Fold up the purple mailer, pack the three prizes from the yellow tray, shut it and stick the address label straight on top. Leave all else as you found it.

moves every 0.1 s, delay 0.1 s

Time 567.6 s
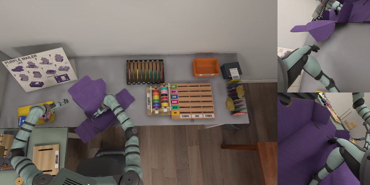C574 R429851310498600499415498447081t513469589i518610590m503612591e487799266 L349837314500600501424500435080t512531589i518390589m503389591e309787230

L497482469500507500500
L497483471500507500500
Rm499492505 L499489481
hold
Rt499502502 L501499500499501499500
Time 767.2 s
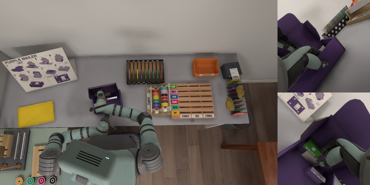C574 R427820337499599512480488597022t513521605i518556605m503556605e506781288 L448841311512594532489533406000t513460603i519448604m505453603e369795256

R487502516499500501500
R497501512
R501499504m500501501
hold
Rt500501500
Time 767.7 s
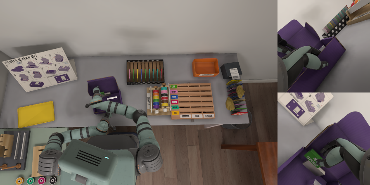C574 R425820341498599511480489597022t513521605i518556605m503556605e502778290 L448841311512594532489533406000t513460603i519448604m505453603e369795256

R500499499
R499503500m500501500
R498506501500501500500
R499508501
R499508500
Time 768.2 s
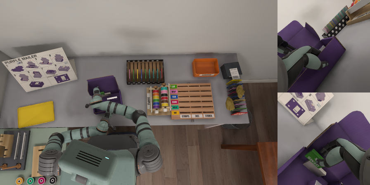C574 R424823341498599511481489598021t513522605i518556605m503555605e500778290 L448841311512594532489533406000t513460603i519448604m505453604e369795257

R500508500m500503500
R500508500 Lt500472482i499510496
R501505500m500504501
R501502500
Rm500505502
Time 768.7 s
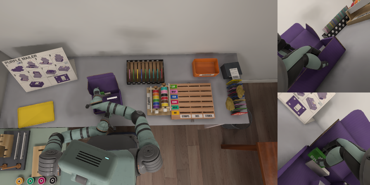C574 R423826341498599511481489598021t513522605i518556605m503554604e499778289 L448841311512594532489533406000t513460603i518448604m505453604e369795257

Rt500506500i500495500m500498501
Rm500497501
Rt500506500i500495500m500496501
Rt500506500i500495500m500497501
Rt500506500i500495500m500496501
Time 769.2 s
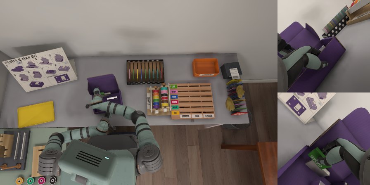C574 R423826342498599511481489598010t513528605i518551606m504549605e499778289 L448841311512594532489533406000t513460603i518448604m505453604e369795257

Rt499501499m500501500
Rt500506498i499497499m500499499
Rt500511496i499495498m500498498
Rt501514495i499494497
hold
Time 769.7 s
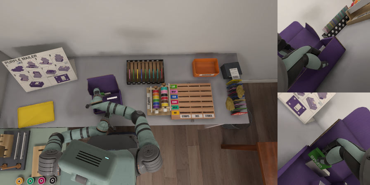C574 R423826342498599511481489598007t513529605i518550605m503549605e499778289 L448841311512594532489533406000t513460603i518448604m505453604e369795257

Rt501513496i500493497m500496498
Rt501512496
hold
hold
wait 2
R501498499
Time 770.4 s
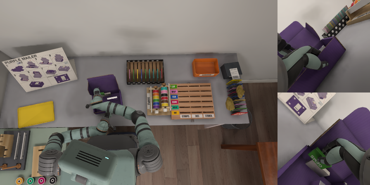C574 R424826342498599511481489598007t513529605i518550605m503549605e499778289 L448841311512594532489533406000t513460603i518448604m505453604e369795257

R501495497
R502493492499500500500
R504495484498500500500e507504497
R505499478498500500500
R505503477498500500500
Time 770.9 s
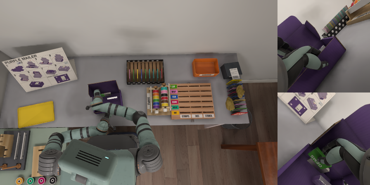C574 R425825336499600509481491598007t513529605i518549605m503549605e502781287 L449841311512594532489533406000t513460603i518448604m505453604e369795256

R505509480498500500500
R504515485
R503518491498500499500
R502520496
R501516498499500500500
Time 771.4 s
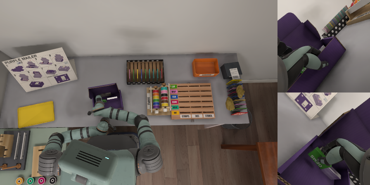C574 R427834329500600506481494598007t513529605i518549605m503549605e504785283 L449841311512594532489533406000t513460603i518448604m505453604e369795256

hold
R501500499
hold
hold
R501504499e500498502
R502509499500501500500e499499502
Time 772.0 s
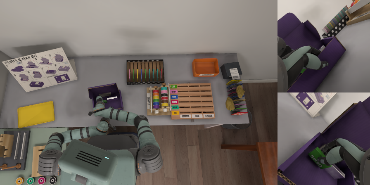C574 R427837329499600505481495598007t513529605i518549605m503549605e504785283 L449841311512594532489533406000t513460603i518448604m505453604e369795256

R502507500
R501503499t500509498i499495499m500497499
R501501499t500503499i500498499m500499499
Rt500499500i500501500m500501500
Rt500499500m500502500
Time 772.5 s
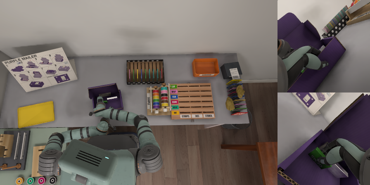C574 R427840329499600505482495598008t513528605i518550605m503549605e503785283 L448841311512594532489533406000t513460603i518448604m505453604e369795256

Rt500499500i500502500m500502500
Rt500498500i500503500m500503500
Rt500494499i500506500m500505500
Ri500505500
Rt500497500i500502500m500504501
hold
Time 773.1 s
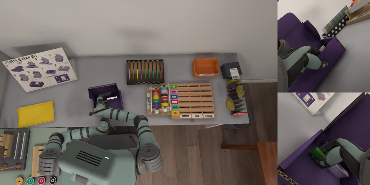C574 R427840329499600505482495598021t513522604i518556605m503555605e503785283 L449841311512594532489533406000t513460603i518448604m505453604e369795256

hold
hold
Ri499500500
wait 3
R500497499t500499500i500501500 Lm499514492
R501488499
R502477498500499500500t500498500i500502500m500502500
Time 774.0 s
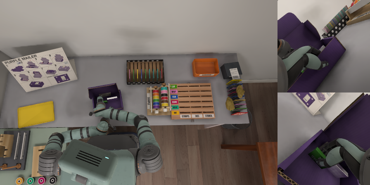C574 R427838329499600505482495598021t513522605i517556605m503556606e504785283 L448841311512594532489533406000t514460603i518448604m507453603e369795256

R505466493498496500500t500493500i500508500m500508500 Lm498515492
R508457488497493499500t500488500i500513500m500513500e515496506
R509453488497492500500t500483500i500517500m500517500e516495507
R509451489496493502500t500481500i500518500m500518500e514495507 Lt499472482m501513493
R509451491496493504500t500481499i500515500m501518499e513495507 Lm502512494
